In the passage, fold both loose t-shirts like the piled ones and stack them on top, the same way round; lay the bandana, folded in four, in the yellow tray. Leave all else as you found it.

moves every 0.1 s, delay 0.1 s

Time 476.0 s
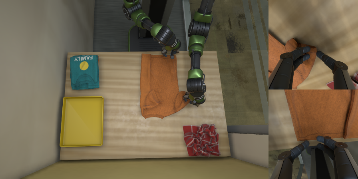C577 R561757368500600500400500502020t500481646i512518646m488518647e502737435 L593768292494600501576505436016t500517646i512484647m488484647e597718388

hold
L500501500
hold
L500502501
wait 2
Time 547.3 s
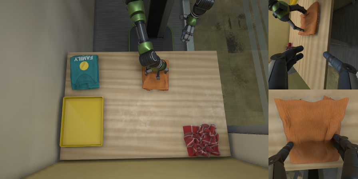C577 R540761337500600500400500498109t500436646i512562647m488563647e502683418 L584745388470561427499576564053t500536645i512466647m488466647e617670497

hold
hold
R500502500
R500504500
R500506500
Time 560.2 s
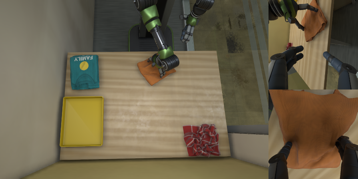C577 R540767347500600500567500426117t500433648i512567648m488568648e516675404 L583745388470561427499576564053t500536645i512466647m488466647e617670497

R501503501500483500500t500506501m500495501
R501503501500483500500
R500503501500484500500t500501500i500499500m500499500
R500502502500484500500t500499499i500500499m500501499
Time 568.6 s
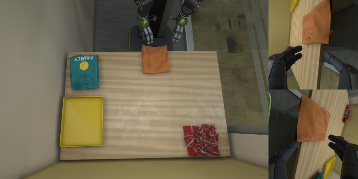C577 R525749389524570433530429436077t500454646i512548647m488548647e467674481 L570754393470556423499581559060t500539645i512462646m488462647e642672481

R499522515493507490500t500502500i500498500m500498500 L482515504498500500500
R499524512494506490500t500501500i500499500m500499500 L481517503498500500500
R499526507494506491500t500502500i500498500m500499500 L480519502498500500500
R500527503494505492500t500509499i500493500m500493500 L480520501498500500500
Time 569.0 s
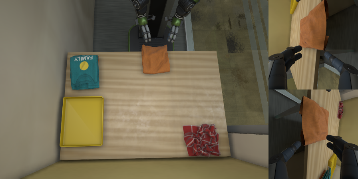C577 R524757395525559424513420442069t500457646i512543647m488544647e458671481 L562760395470554421499583556061t500539645i512462646m488462647e644676467

R501528500495504493500t500502500i500496500m500495500 L480521501497500500500
R501526499496503494500t500501500i500499500m500499500 L482519500
R501521498498503496500t500498500i500499500m500499500 L486516500498500500500
R500514499499502498500t500499500i500499500 L491511500
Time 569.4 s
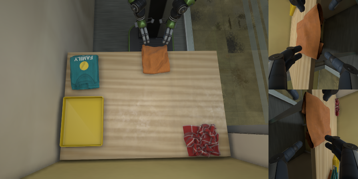C577 R524766394526552419503416446062t500461646i512539647m488540647e459673477 L556767394470551419499584554061t500539645i512462646m488462647e639680460

L496506501
hold
hold
hold
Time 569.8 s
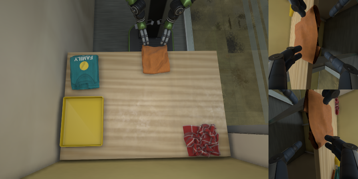C577 R524769394525552418501415447062t500460646i512539647m488540647e459673476 L554768395470550419499585553061t500539645i512462646m488462647e638680458

hold
hold
L501501500
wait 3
R500503499t500499500i500501500m500501500 L500503499t500502500i500498500m500498500
R500505498499500499500t500497500i500503500m500502500 L500504497t500504500i500496500m500496500
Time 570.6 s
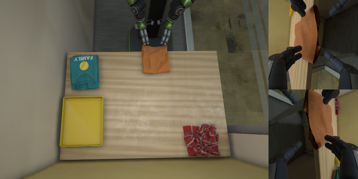C577 R524769394525552418501415447062t500460646i512539647m488540647e459673476 L554768395470550419499585553061t500539645i512462646m488462647e638680459

R501506496 L500506496499501500500
R500507494498500500500t500496500i500504500m500503500 L501508494498501500500t500504500i500496500m500496500
R500508492498500500500t500496500i500504500m500504500 L501509492t500503500i500497500m500497500
R500509491498500500500t500496500i500504500m500504500 L501509491498500499500t500504500i500496500m500496500
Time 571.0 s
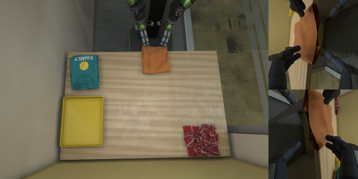C577 R525771393526550417501414448068t500457646i512542647m488542647e463675476 L554770393470549418499586552069t500544645i512457646m488457647e636681459

R500508489498500500500t500496500i500505500m500505500 L500508489498500499500t500504500i500496500m500496500
R500506488498500500500t500496500 L500506488497500500500
R500505487497500500500t500495500i500505500m500505500 L500505486497500500500t500504500i500495500m500495500
R501505485497500500500t500496500i500504500 L501505486497500500500
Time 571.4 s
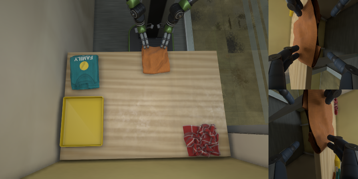C577 R525773389526548416501413451078t500452646i512547647m488547647e468676477 L554773389470547417500587549077t500548645i512454646m488454647e632682460

R501504484t500497500i500504500m500504500 L500504484t500504500i500496500m500496500
R500503484499500500500t500498500i500502500 L500502484498500500500
R500501482 L500501482
R500501481 L500501481
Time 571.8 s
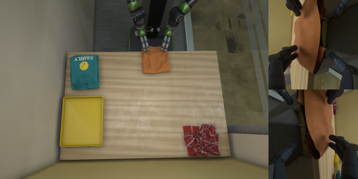C577 R525774384526546415501412453085t500449646i512551647m488551647e472678477 L554774384470545416500588547085t500552645i512450646m488450647e629683460

R500500482 L500501482
R500500485 L500500485t500498500i500501500m500501500
R500499491t500504500i500498500m500498500 L501499492t500499500
R500498497t500503500i500497500 L500498497t500496500i500504500m500504500
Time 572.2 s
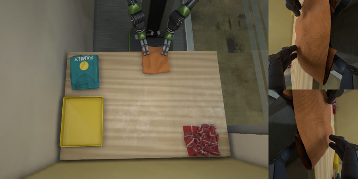C577 R525773377526546415501412453085t500448646i512551647m488551647e479680476 L554773377470544416500588547085t500551645i512449646m488449647e625684461

R500496502t500504500i500496500m500496500 L500497502t500494500i500505500m500505500
R500495504t500503500i500498500m500498500 L500496504t500496500i500503500m500503500
R500495504t500511500i500492500m500492500 L500495504t500495500i500504500m500503500
R500496504t500505500i500496500m500496500 L500494504t500486499i500511500m500511500
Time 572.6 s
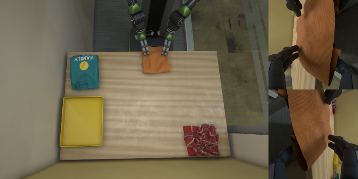C577 R525772377526546415501412453078t500452646i512547647m488548647e478679476 L554772377470544416500588547076t500547645i512453646m488453647e626683462

R500496503t500503500i500495500m500496500 L500495503t500477497i500519499m500518499
R500496503t500503500i500495500m500496500 L500496503t500499500i500502500m500502500
R500496503m500496500 L499495501t500500501i500499500m500499500
R500496502t500500499i500495500m500495500 L499495500t500500501i500498500m500499500
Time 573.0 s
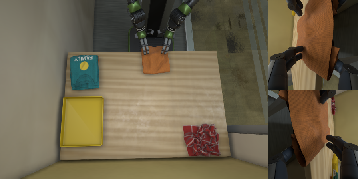C577 R525770378526546415501412453067t500458646i512542647m488543647e477679478 L555770379470545416500588547054t500537645i512466646m488465646e628683462

R500497502t500499500i500496500m500495500 L500496501t500498500m500502500
R500497502i500495500m500495500 L499496502t500492499i500506499m500506499
R500497503i500495500m500495500 L500497502t500485498i500511499m500511499
R500497502i500495500m500495500 L500497502t500483497i500513498m500512498
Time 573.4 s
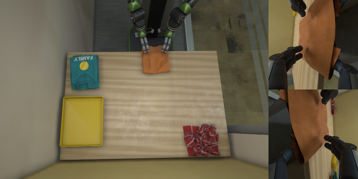C577 R525768379526546415501412453061t500458646i512536647m488537647e475678479 L554768380470545416500588547053t500536645i512466646m488466646e629682463

R500497502i500495500m500494500 L500497501t500478494i500516497m500516497
R500497502t500505499i500496499m500496499 L499496500t500477493i500517496m500517496
R500498502t500514498i500491498m500491498 L499496499t500482495i500512498m500512498
R500498501t500506500i500495500m500495500 L498497498t500489498
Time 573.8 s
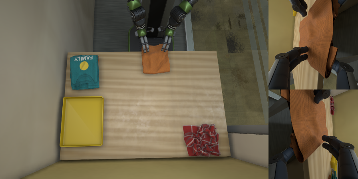C577 R525767380526546415501412453052t500461645i512530646m488531647e474677480 L555767381470545416500588547017t500519641i512484643m488484643e630682463

R500499501t500511501i500496501m500496501 L500499500t500498502i500501502m500502502
R500499502t500504500i500498500m500498500 L500499502t500503503i500499502m500499502
R500499502t500512497i500491498m500491498 Lt500505503i500497502m500497502
R500499502t500505500i500498500m500497500 L500500502t500508503i500493502m500494502
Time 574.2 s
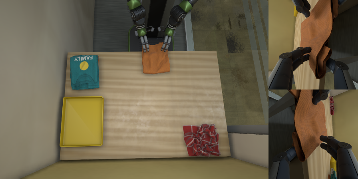C577 R525766380526546415501412453037t500471646i512525647m488526647e473677480 L554766381470545416500588547009t500513642i512487644m488486644e631682463

Rt500506499i500496499m500495499 Lt500509503i500491502m500492502
Rt500499502i500502501m500501501 Lt500507502
Rt500499501
Rt500500501i500500501m500500501 Li500499500m500499500
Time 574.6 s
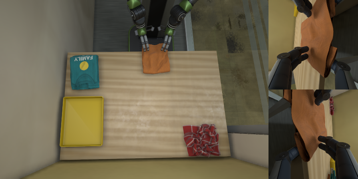C577 R525766381526546415501412453027t500477645i512521646m488521646e473676480 L554766381470544416500588547027t500522645i512478646m488478647e631682463

Rt500505498i500496499m500496499
Rt500501500i500500501m500499500 Lt500501501
Ri500501500m500501500
hold
L500501500
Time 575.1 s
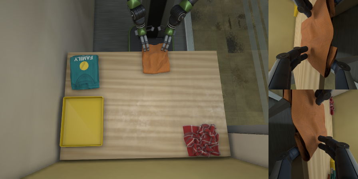C577 R525766381526546415501412453027t500477645i512521646m488522646e473676480 L554766381470544416500588547027t500523645i512479646m488479647e631682463

Lt500502500
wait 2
Ri500499500 Lt500501500i500501500m500501500
hold
Rt500502500m500499500 Lt500499500i500500501
R500501501t500507498i500496499m500495499 L500501501t500494498i500504499m500505498
Rt500502499i500499500m500499500 Lt500488496i500508497m500509497
Rt500506498i500495499m500495499 Lt500487495i500510497m500510497
Rt500510497i500492498m500492498 Lt500483493i500513496m500513496
R501502500499501500500t500515494i500488496m500488496 Lt500488495m500511497
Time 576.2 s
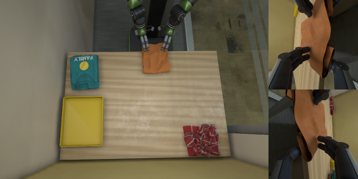C577 R525766381526546415501412453021t500481644i512519646m488519646e473676480 L554766381470544416500588547010t500513642i512485644m488486644e631682463

Rt500517493i500486495m500486495 L500502501t500490496i500509497m500510497
R501502501t500511496 Lt500492498i500506499m500508498
Rt500512495i500489496m500489496 Lt500488495i500509497m500511496
Lt500488495m500512496
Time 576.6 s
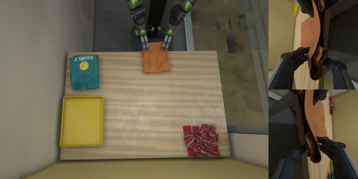C577 R525766381525545414500411454003t500491641i512511644m488512644e472677480 L554766382470544416500588547003t500509641i512489644m488488644e631682463

Rt500514494i500488496m500487496 L499501501t500486494i500511496m500514495
R500502501 L499502501501499500500
Rt500514493m500487495 Lt500486493
Rt500515493i500487495m500486495 Lt500485493i500512495m500515494
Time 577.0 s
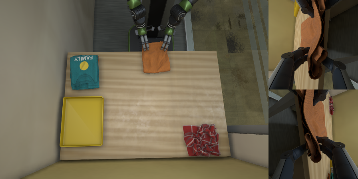C577 R525766381525545414500411454003t500491642i512510644m488512645e472676480 L554766382470545416500588547002t500509642i512490644m488488645e631682463

Rm500486494 L500501501
hold
Rt500516492m500486494
hold
Ri500487494 L500502500
R500502501 Li500513495
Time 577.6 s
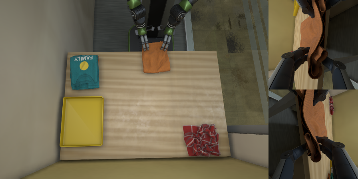C577 R525766381525545414500411454003t500490642i512510645m488511645e472676479 L554766382471545416499588547002t500509642i512490644m488488645e631682463

hold
Lt500484492
Lm500516494
hold
hold
Lm500516493
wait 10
R500497500501500500500 L500498501
